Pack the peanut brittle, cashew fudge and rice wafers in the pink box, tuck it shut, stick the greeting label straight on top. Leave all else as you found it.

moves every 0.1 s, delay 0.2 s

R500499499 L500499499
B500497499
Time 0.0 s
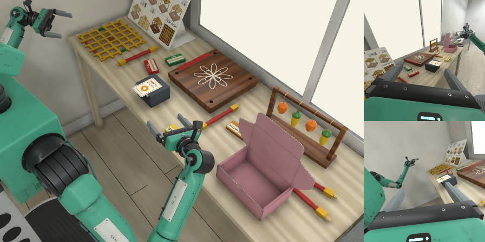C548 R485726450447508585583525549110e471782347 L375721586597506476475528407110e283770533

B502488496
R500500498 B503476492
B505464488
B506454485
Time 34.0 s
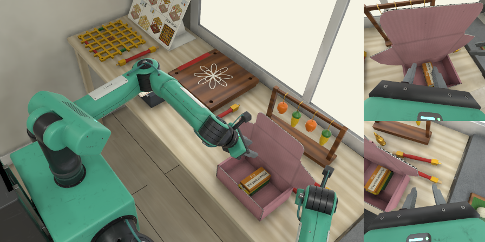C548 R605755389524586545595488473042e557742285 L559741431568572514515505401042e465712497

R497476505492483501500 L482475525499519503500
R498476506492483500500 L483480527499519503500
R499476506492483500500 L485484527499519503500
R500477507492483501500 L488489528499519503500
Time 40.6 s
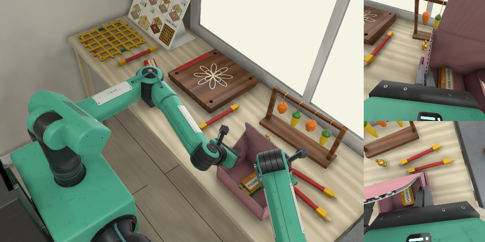C548 R581753401541586530556502417003e563724293 L551762440565553554565497424002e471719491

R492509497507499490500 L496507496509501490500e512486484
R495505499504499494500 Le507492490
R497502500 L499500498503502498500
L499499499
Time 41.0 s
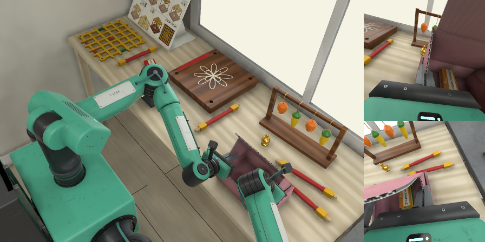C548 R579758399555574540556504417003e560727286 L550766439572534560565496424002e475713485

L499499499501501500500
R498500501499499500525
hold
hold
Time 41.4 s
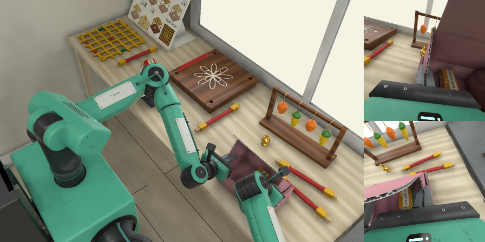C548 R579758399555573541556504417003e560728286 L549767439573533560565496424002e475713485

L499499499
R498497500
R493491496
R487483492
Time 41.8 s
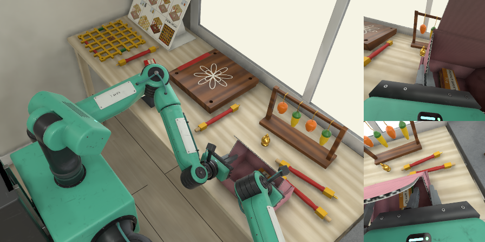C548 R578758399555573540557503418028e560728286 L550766439573533559564497423002e475713485

R481475487500499500500
R477469485500496500500
R478470488499490499500
R480474494498484498523
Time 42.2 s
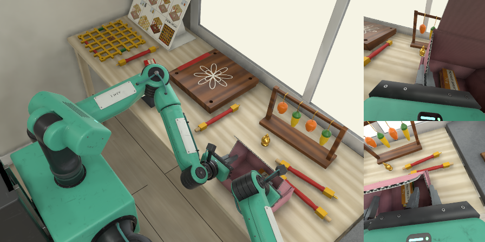C548 R573751396554573541558503418028e559724282 L550767439573533559564497423002e475713485

R483477498498481498500
R484477500499481498500
R485478502499481498500
R485479503499480497500
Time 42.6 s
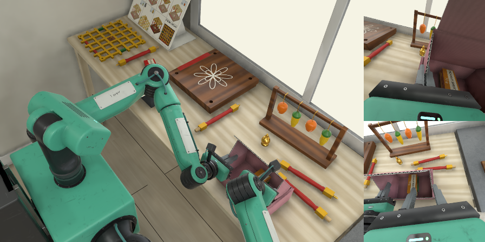C548 R565740393545573551575500433051e555720276 L550767439573534559564497423002e475713485

R486480503499480497500
R486480503499481498500e498492495
R488480505498481498500
R489481506498481498500
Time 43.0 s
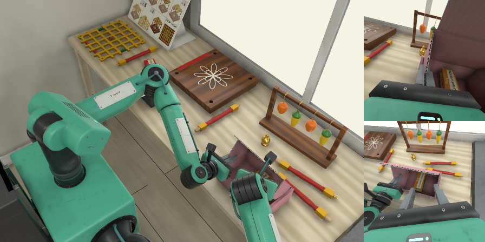C548 R560732394532573561590496457051e554718273 L550767439573534559564497423002e475713485

R490482508499480498500
R492482510499481498500
R496483513499481498500
R500484517499481498500
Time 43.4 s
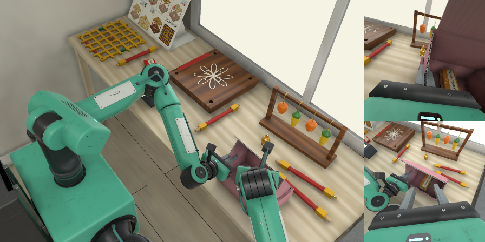C548 R556725397516573566598493484051e555716275 L550767439573534559564497423002e475713485

R506487522499480497500
R511490526498481497500
R515494529498481498500
R516497529498481498500
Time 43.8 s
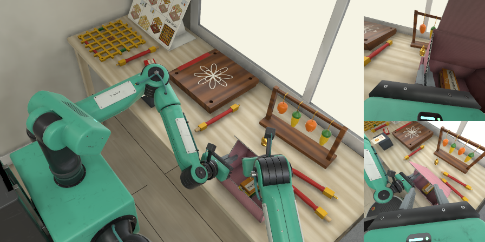C548 R557719405500574567599489512051e560716286 L550767439573534559564497423002e475713485

R517501529499481497500
R517503529499481497500e511502538
R517505527498481497500e510500539
R515506524498482497500
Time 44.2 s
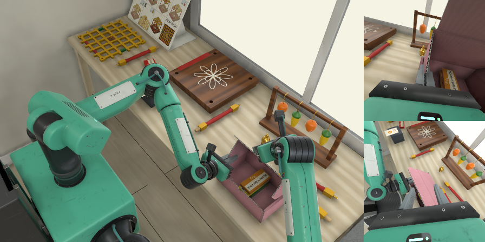C548 R565719417484576563591487539051e566718302 L550767439573533559564497423002e475713485

R507507515499487498500
R499507505500493499500
R496503499500497499500
hold
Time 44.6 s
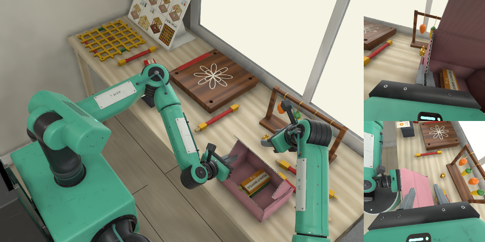C548 R570722425472578556580486559051e568718312 L550767439573533559564497423002e475713485

hold
hold
R497502494499499502500
R494505488498499503500
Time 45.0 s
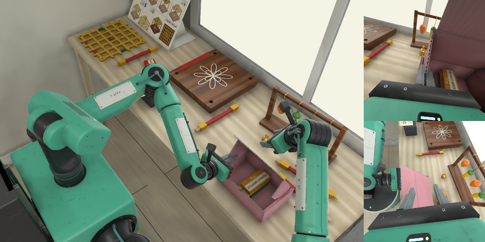C548 R570722424472578555579486560051e568718312 L550767439573533559564497423002e475713485

R490509485
R484512485
R482516486
R484518488500499500500
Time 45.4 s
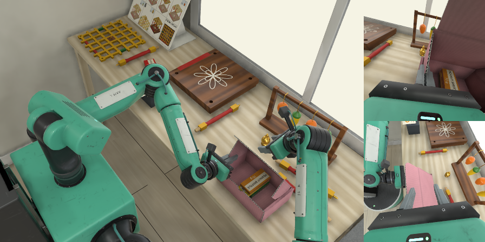C548 R566726419469578554579489561051e567721306 L550767439573533559564497423002e475713485

R488522491
R491526494
R497529499
R502529503500500499497
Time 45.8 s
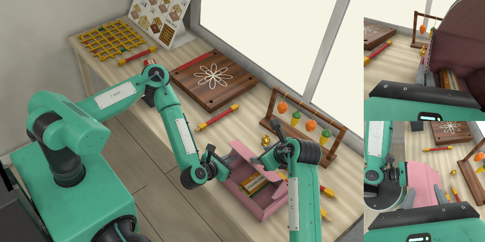C548 R561734415469578554578489561051e565725300 L550767439574533559564497423002e476713485

R507527507500500499500 L499498500
R509525509500501499484
R509524509
R508525508
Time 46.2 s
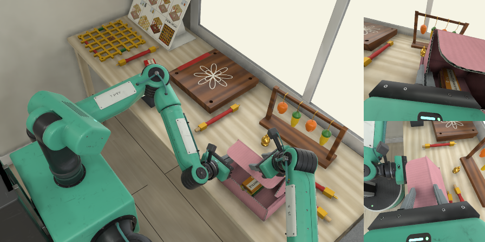C548 R563742416469577555578488561034e565728299 L550767439573533560564498423003e476713485

R507525507
hold
R502522505
hold
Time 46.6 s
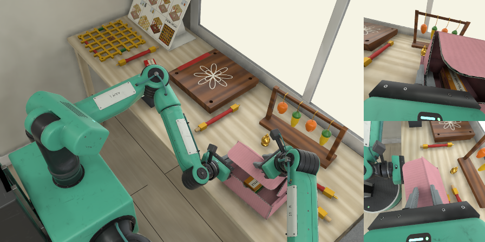C548 R565743417469577556578487561032e565729300 L550768440572533561565499424003e476713485

hold
hold
hold
hold
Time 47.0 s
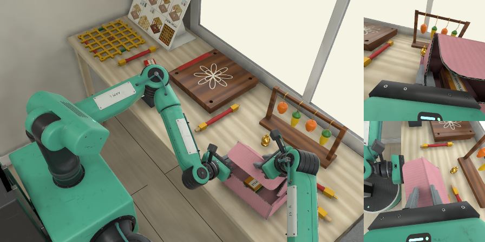C548 R565744417469577556578487561032e565729300 L550768440572533561565499424003e476713485

R502529507494501501490
R503537509493501501500e502506512
R503536508
R502527506
R500515504497501500500
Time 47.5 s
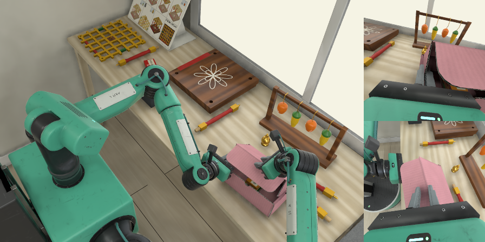C548 R565750418468579553578490562020e565730302 L550768440572533561565499424004e476714485

hold
hold
hold
R499503504
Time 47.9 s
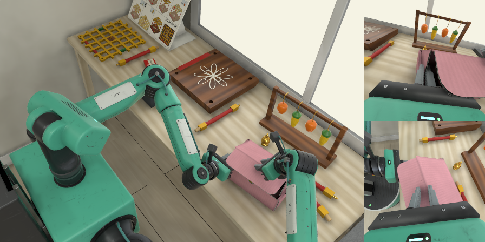C548 R566751418469579552578491561020e565730302 L550768440572533561565498424005e476713485

R499495504499500500504
R498483506
R497471507500501499510
R495463512501501498500
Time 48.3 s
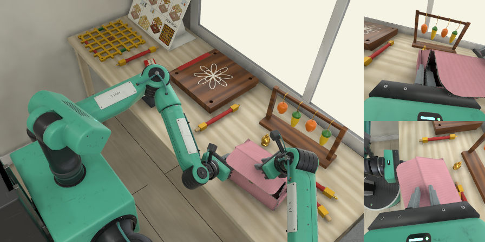C548 R566748419468580551578492561024e566729304 L550767440572534561565498424003e476713485

R494461517502501498512
R493462522502501498500 L499497499498501501500e500494499
R493464523502501497506 L499494497496501504500e500487498
R493470520502500497500 L499490495494500506500e499478498
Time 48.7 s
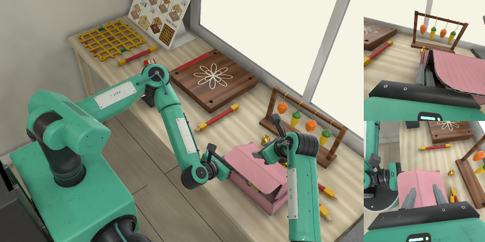C548 R564733426471580553579489560045e568723311 L550766439573535559564497423002e475712485

R494477515502500498500 L499488494493500508500e499476497
R497488508 L500487494493500508500e498480498
L501487494493500508500
L501488495493500509500
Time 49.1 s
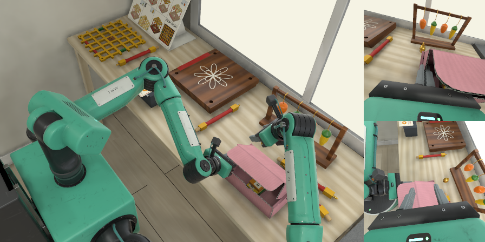C548 R563723432473579555579485560051e569718318 L550762437568548555564498423002e475702484

L501488496493500508500
R498498500 L500490497494500507500
L500492497495500505500
L500494498
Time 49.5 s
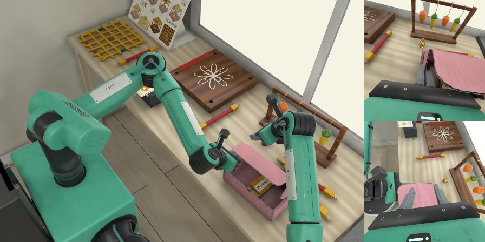C548 R563724432473579555579485560051e569718318 L550758435560562550564499424002e473700485

hold
L499498500500500499500
hold
L499499500500500499512
hold
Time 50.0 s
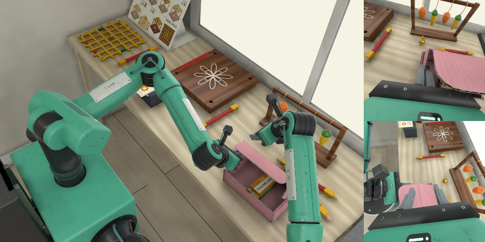C548 R563723432473579555579485560051e569718318 L551757434558565549565499424002e473700486

hold
hold
hold
L500502501503500497500
R498500499 L501505502506499493500
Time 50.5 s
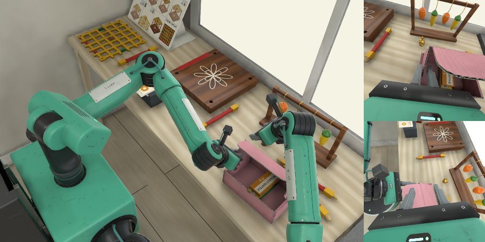C548 R563723432473579555579485560051e569718318 L551757434559564549565499424014e473700486

R498500496 L502509503510499489500
R498501493500498500500 L503510503512499487500
R497501489500497500500 L503510502513499487500e513499481
R497502487501497500500 L504510502513498486500e515492475
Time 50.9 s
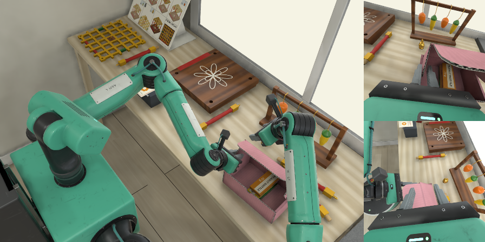C548 R563724431473579555579485560051e569719317 L552760435565552555565499424014e476702482

R496502486501497501500 L503509502512498486500e516490470
R497503486501496501500 L502509501512499486500e516493468
R497502489 L502507501510499488500e513501475
R497502491500498500500 L501506501508499491500
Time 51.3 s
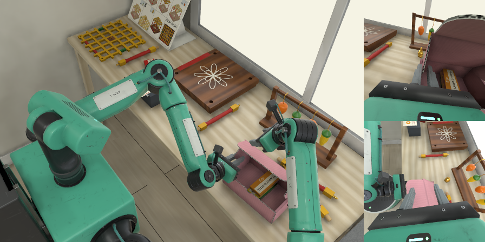C548 R562725426470578554576485563051e568720312 L554765436571528564567499426015e482698470

L500503501504500495500
R498500498500499500500 L499501501502500498500
R498499500 L499499500
L499499499500500500485
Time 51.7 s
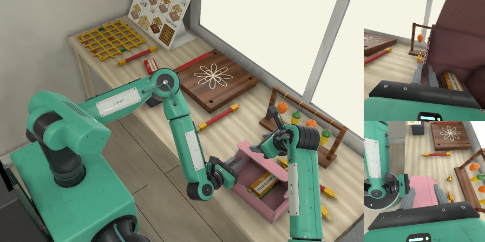C548 R561726423468578554574485565051e568721310 L555767437573514566567498426015e485700466

hold
hold
hold
hold
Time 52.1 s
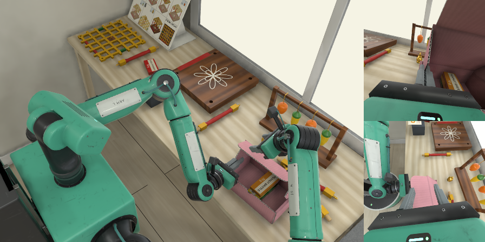C548 R561726423468578554574485565051e568721310 L555767436573514567567498426002e485700466

L499499500500500500500
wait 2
R498503499498500502500
R498509497497499503500
R496515496497499503500
R494518494
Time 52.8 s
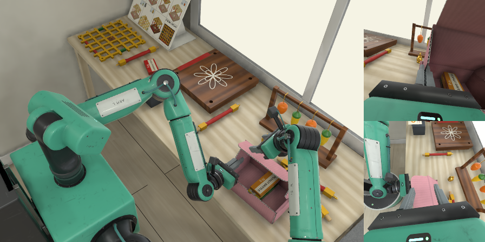C548 R561728422466578552574488566051e568722310 L555767436573514567567499426002e485700465

R493520495
R496521498500500500504
R500521502
R503521504e500505502
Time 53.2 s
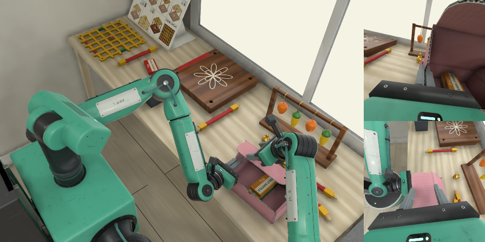C548 R559736420465578551574490566055e567726307 L555767436573514567567499426002e485700465

R505517506
R505513505
R503513505
hold
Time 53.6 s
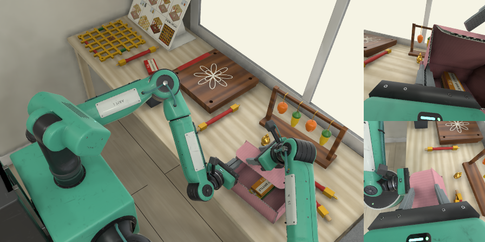C548 R561740421464578552574489567054e567727306 L555767437573514567567499426002e485701466

hold
hold
hold
R500504502496499501500
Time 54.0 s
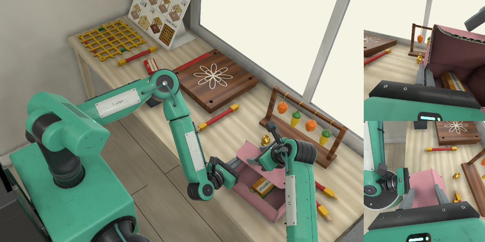C548 R561741422465577553574488567053e567727306 L555767437573513567567499426002e485701466

R499498501496498501513
R500495502
R501496503499499500510
R502498504499500500500
R502503504
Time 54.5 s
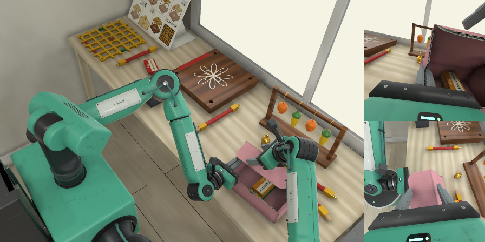C548 R562740422463578550572491568072e567726309 L555768437573514567567499426002e485701466

R502507504
R502510504501500499493
R503511505
R504511505500500500477
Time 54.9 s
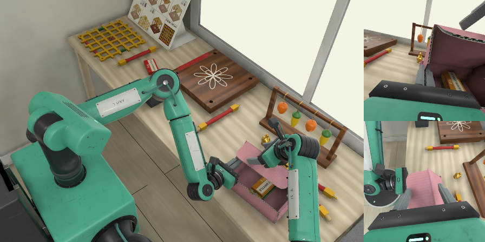C548 R563741423462579549572492569073e567727310 L555767437573515567568499426002e485701466

R504510505
R502511504500501499483
R501509503
R500509501
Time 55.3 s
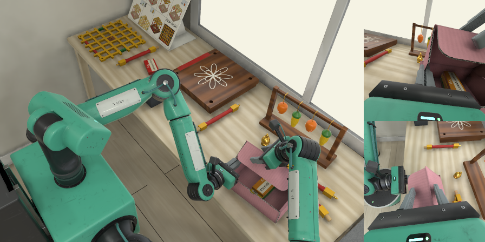C548 R565745425462578549572492569042e567729311 L555768437573514567568499426003e485701465

hold
R499507500
hold
hold
